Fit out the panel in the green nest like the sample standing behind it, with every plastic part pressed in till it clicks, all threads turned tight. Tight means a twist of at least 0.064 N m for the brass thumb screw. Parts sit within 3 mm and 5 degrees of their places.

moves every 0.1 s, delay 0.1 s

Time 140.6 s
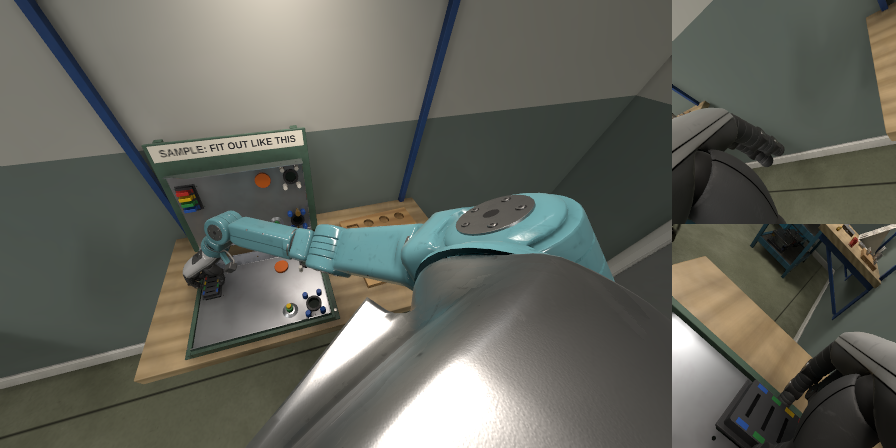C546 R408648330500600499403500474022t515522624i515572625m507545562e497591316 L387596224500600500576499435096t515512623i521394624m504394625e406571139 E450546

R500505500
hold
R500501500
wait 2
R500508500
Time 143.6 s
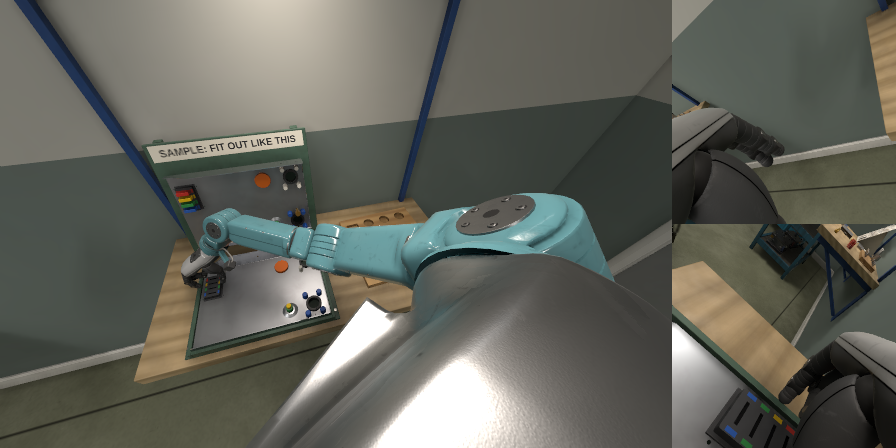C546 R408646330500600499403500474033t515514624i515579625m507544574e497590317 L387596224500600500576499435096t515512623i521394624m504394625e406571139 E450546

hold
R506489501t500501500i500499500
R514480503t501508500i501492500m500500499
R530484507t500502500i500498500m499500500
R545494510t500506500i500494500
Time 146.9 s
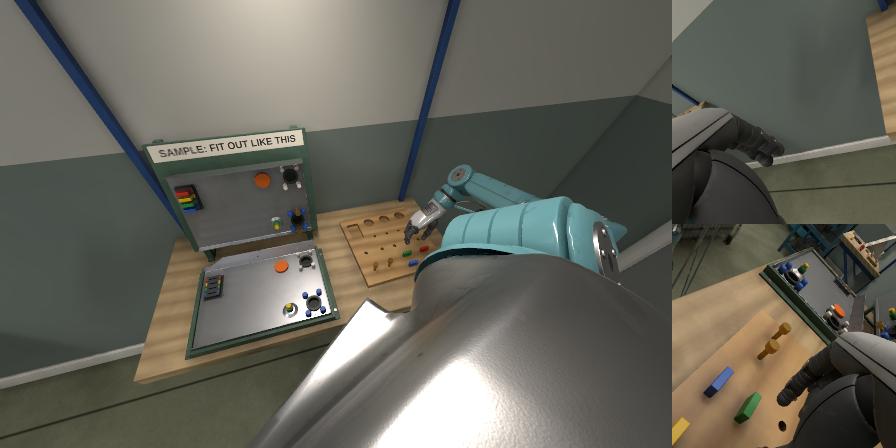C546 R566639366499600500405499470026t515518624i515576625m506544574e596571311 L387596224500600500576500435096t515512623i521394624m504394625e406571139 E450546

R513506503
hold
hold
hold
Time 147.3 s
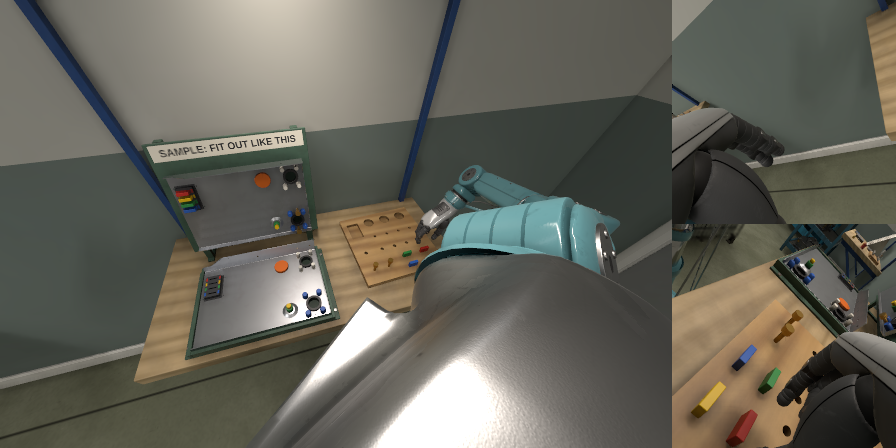C546 R573641368500600500405500470026t515518624i515576625m506544574e595571313 L387596224500600500576499435096t515512623i521394624m504394625e406571139 E450546

R501511494500499500500t500505500i499496500
R502520490
R502518492t500505500i500496500
R501510497t500504500i500495500
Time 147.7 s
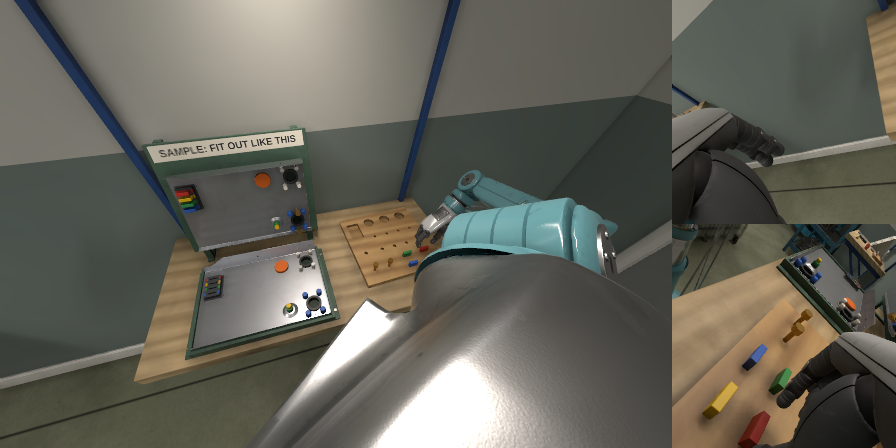C546 R573646365500600500405500469022t515522624i515573625m506544574e595573311 L387596224500600500576499435096t515512623i521394624m504394625e406571139 E450546

R500505500t500504500
Rt500504500i500496500
Rt500504500i500495500
Rt500500499i500499500
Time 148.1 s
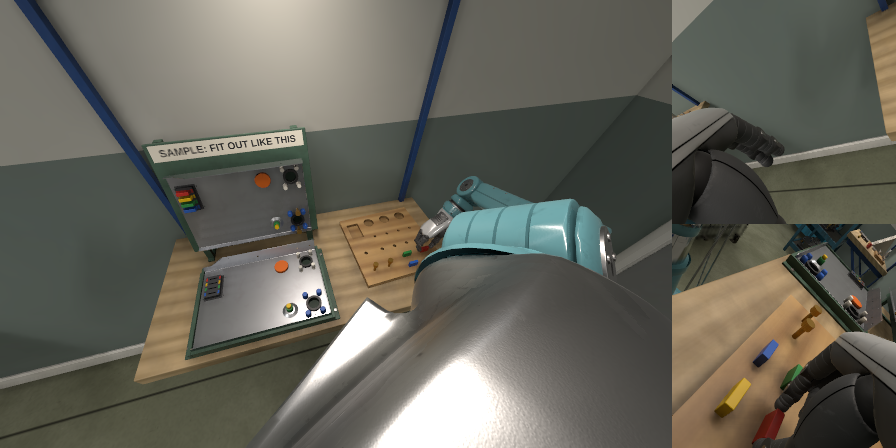C546 R574649365500600500405500469015t515526625i515569625m506544574e594574311 L387596224500600500576499435096t515512623i521394624m504394625e406571139 E450546

Rt500504499i501495499m500500499
R500499500t501510498i502491498m500500497
R500492500t501513497i502488497
R499483500m500500497
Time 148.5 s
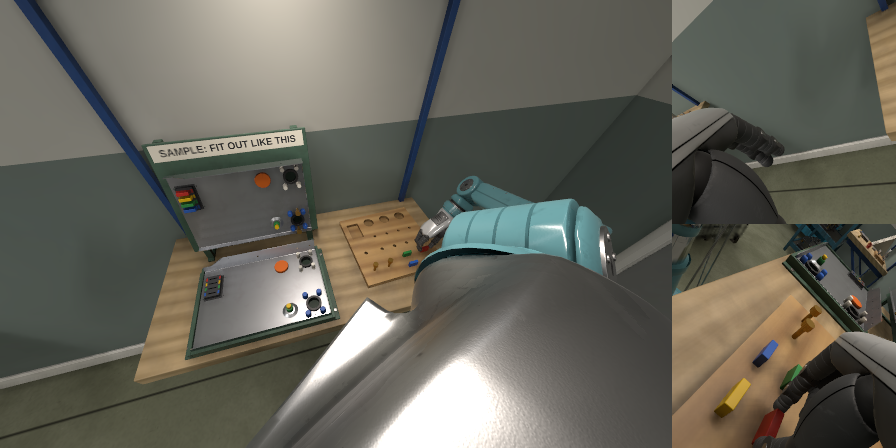C546 R574647365500600500405500469013t515528624i516567625m506544572e595573311 L387596224500600500576499435096t515512623i521394624m504394625e406571139 E450546

R497471499t501513497i501487497m500500497
R491464498m500500497
R473472495m500500497e509489493
R456486493499501500500m500500497
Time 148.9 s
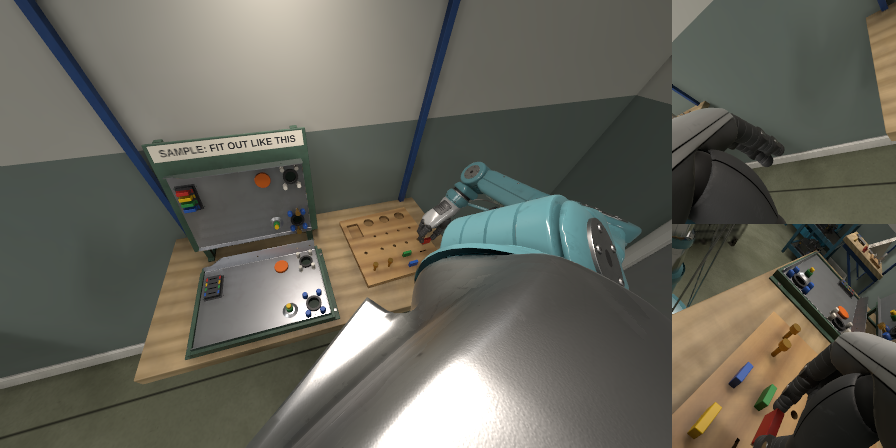C546 R568635364500600501405500469012t515528624i515567626m506544568e599568308 L387596224500600500576500435096t515512623i521394624m504394625e406571139 E450546

R447496491
R445500491i502487496m500500497
R445500491
R445500490m500500497e493500512
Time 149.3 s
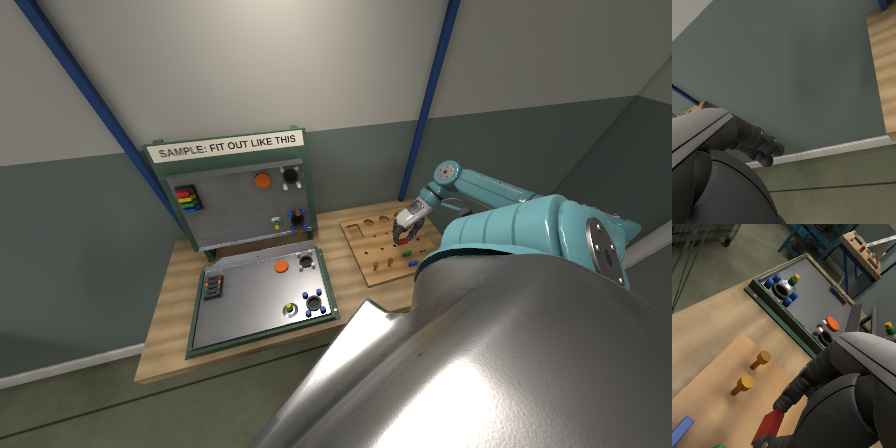C546 R545634360501600500405501469013t515528624i516566625m507544565e597570310 L387596224500600500576499435096t515512623i521394624m504394625e406571139 E450546

R445500490500501501500e491498516
R445500491e488498520
R445500491e485497523
R445500491
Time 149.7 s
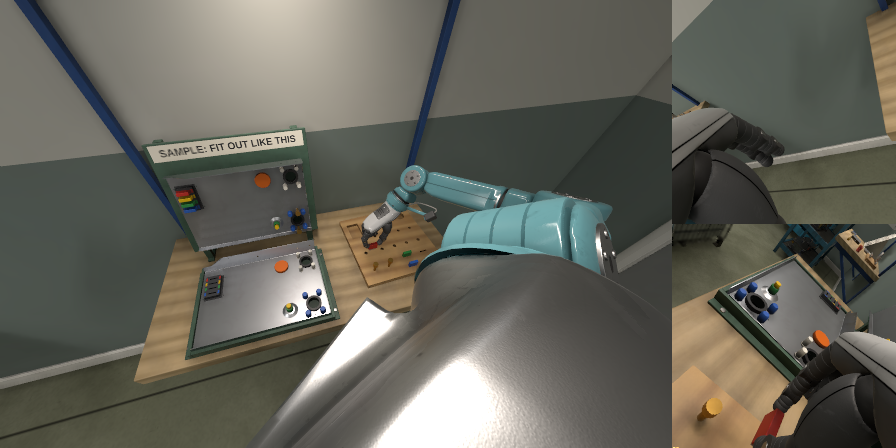C546 R521634355501600499405500470013t515528624i516566625m507544563e592568318 L387596224500600500576499435096t515512623i521394624m504394625e406571139 E450546

R445500491
R445500492501501501500
R446500492
R446500492500501501500
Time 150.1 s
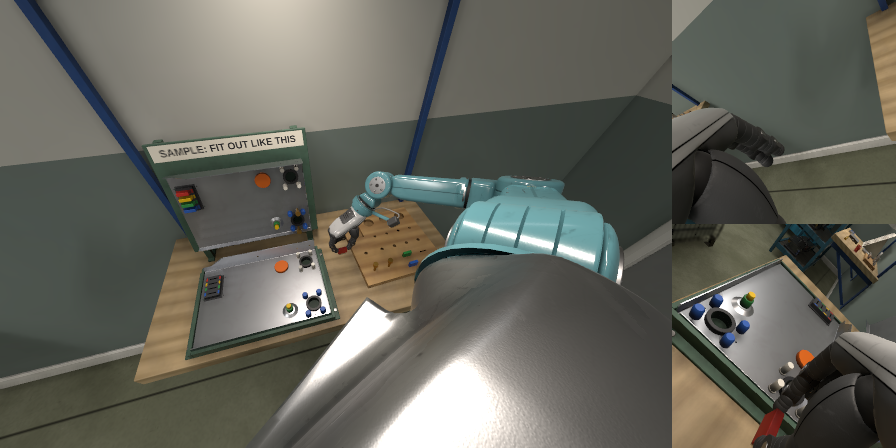C546 R498634351500600500404500471013t515528624i516566625m507544563e581570329 L387596224500600500576499435096t515512623i521394624m504394625e406571139 E450546

R445500492
R444500491
R444500490
R445500491501501500500
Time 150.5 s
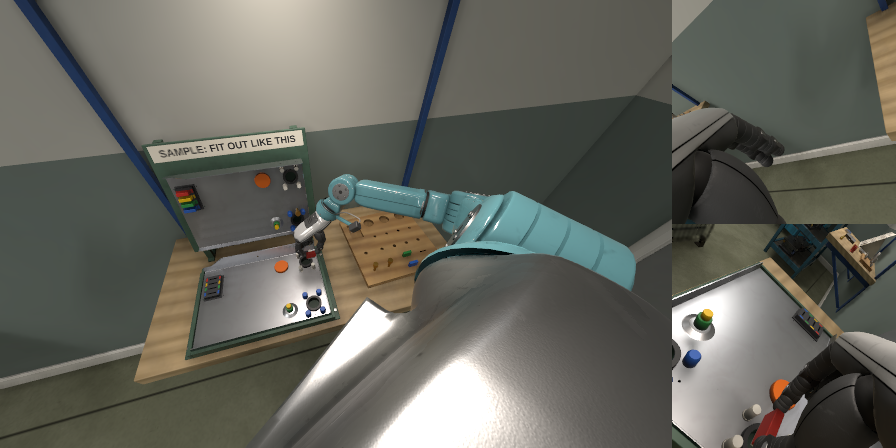C546 R477634348500600499404500471013t515528624i516566625m507544563e568580331 L387596224500600500576499435096t515512623i521394624m504394625e406571139 E450546

R446499491
R446499490
R446500490500501501500
R446500491
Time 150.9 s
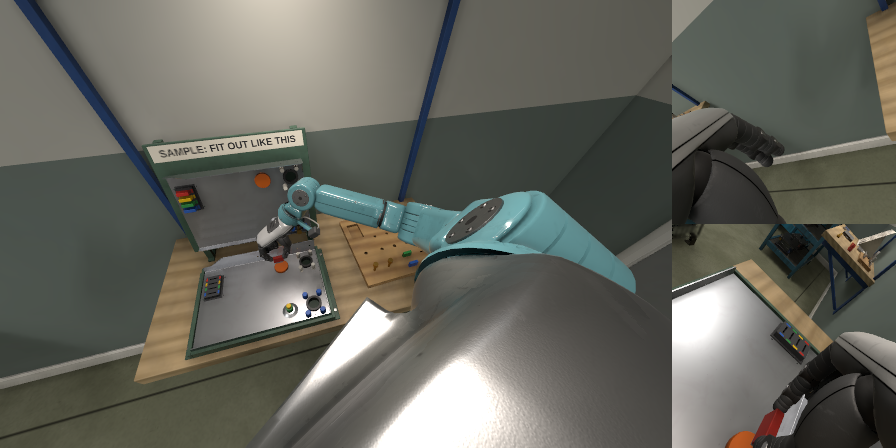C546 R453634344500600500404500472013t515528624i516566625m507544563e546589332 L387596224500600500576500435096t515512623i521394624m504394625e406571139 E450546

R445500491
R445500490
R446500490
R446500491
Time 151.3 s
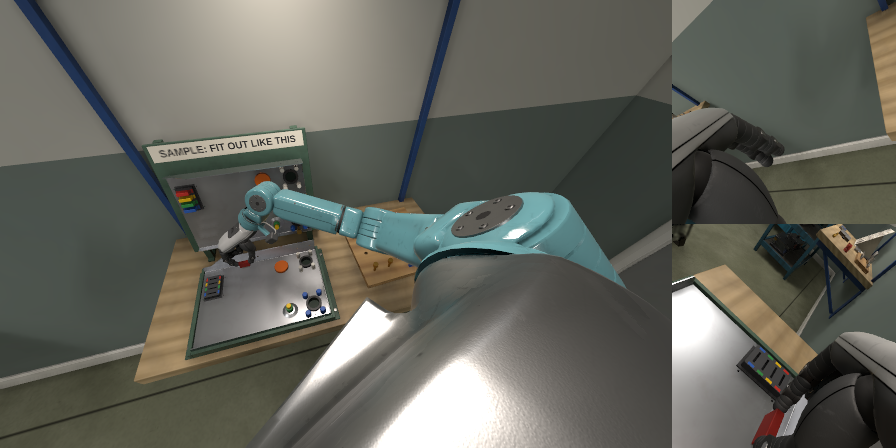C546 R430634340500600500404500473013t515528624i516566625m507544563e523591330 L387596224500600500576499435096t515512623i521394624m504394625e406571139 E450546

R447500491500501500500
R451502491
R468511494501501501500
R487520497
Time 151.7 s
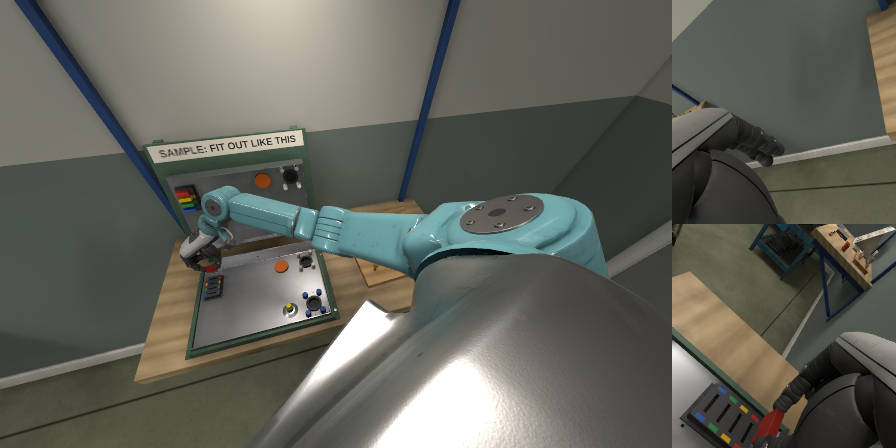C546 R407636336501600500404501474013t515528624i516566625m507544563e497584323 L387596224500600500576499435096t515512623i521394624m504394625e406571139 E450546

R498516500
Rt502513497i501488497m500501500
R500501501
hold
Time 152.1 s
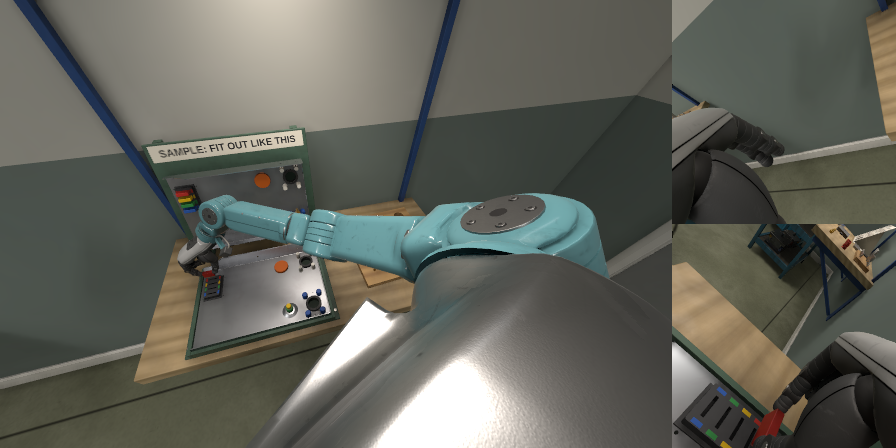C546 R406640335500600500403500474013t516528624i515567625m507545563e496585321 L387596224500600500576499435096t515512623i521394624m504394625e406571139 E450546

hold
R502504501500499500500
R502507501500498500500
R501508500
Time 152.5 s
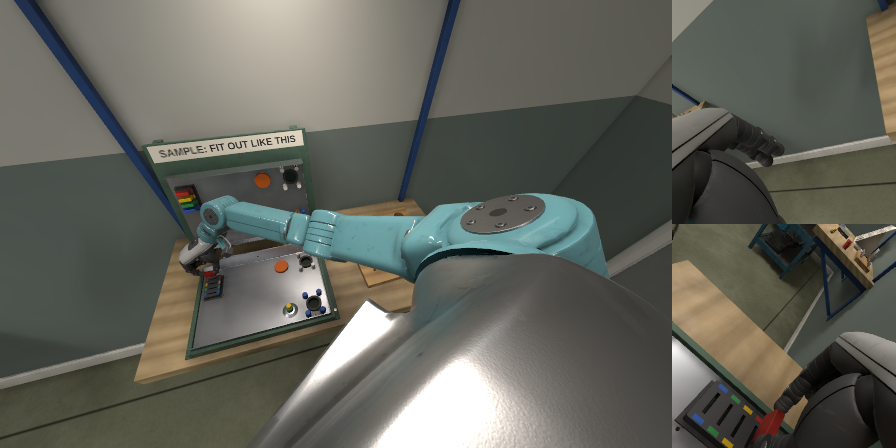C546 R407641336500600500404500473013t516528624i515567625m507545563e496585321 L387596224500600500576499435096t515512623i521394624m504394625e406571139 E450546

R500506500
R500504500
R500503500
hold
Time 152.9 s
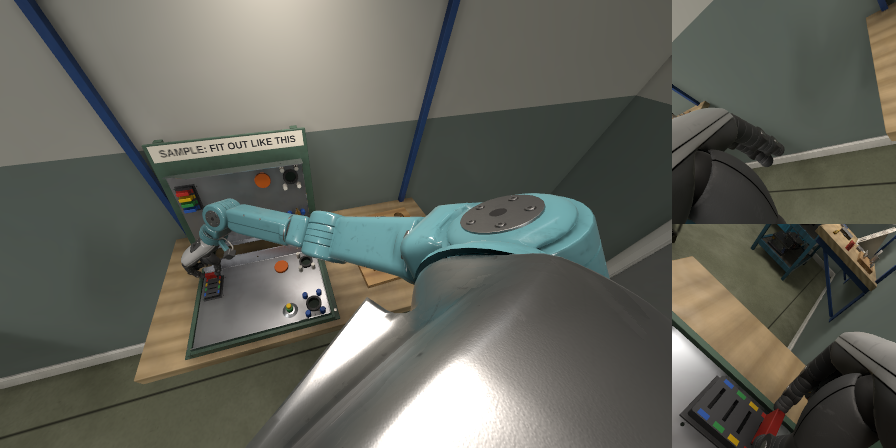C546 R407643336500600500404500472013t516528624i515567625m507545563e495585320 L387596224500600500576500435096t515512623i521394624m504394625e406571139 E450546

hold
Rt501516495i503484495
R501503500t502525491i504476491
R501506501t502529489i505472489
R501508501t502529489i505472489
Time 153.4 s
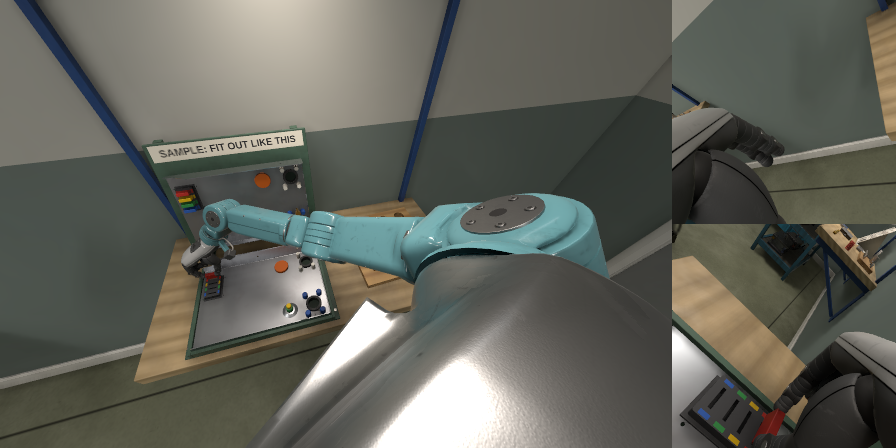C546 R407643336499600500404500472012t516529624i516566625m507545563e495585320 L387596224500600500576500435096t515512623i521394624m504394625e406571139 E450546

R501509500
R502510499i502471488
R502510499
hold
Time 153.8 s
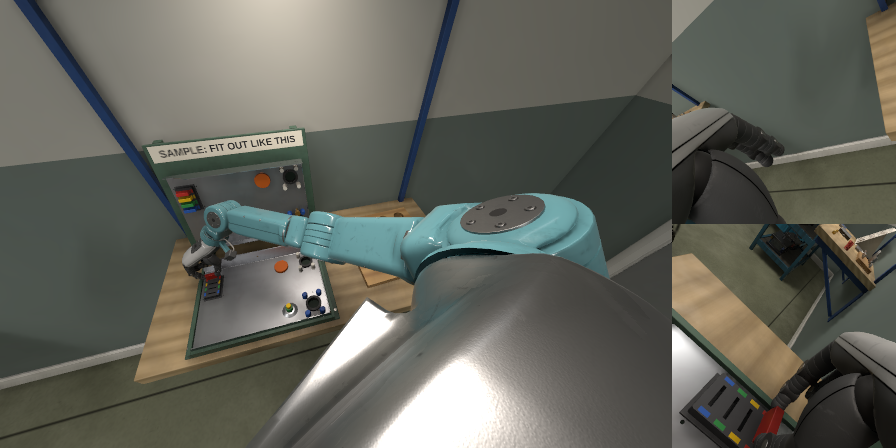C546 R406644336499600500404499473012t516529624i518566625m507545563e494585320 L387596224500600500576500435096t515512623i521394624m504394625e406571139 E450546

R502509500
hold
R502508500t503522493i502478493
R502505500t501508498i500492498
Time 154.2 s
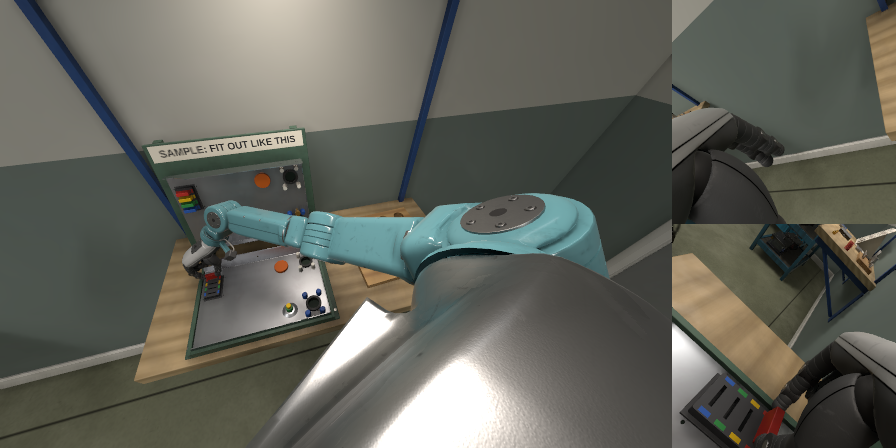C546 R406644336499600500404499473012t515529624i517566625m507545563e494585320 L387596224500600500576500435096t515512623i521394624m504394625e406571139 E450546

R501501500t500499500i500501500
R501501499t500499500
Rt500498500i501501500
Rt500498500i501501500
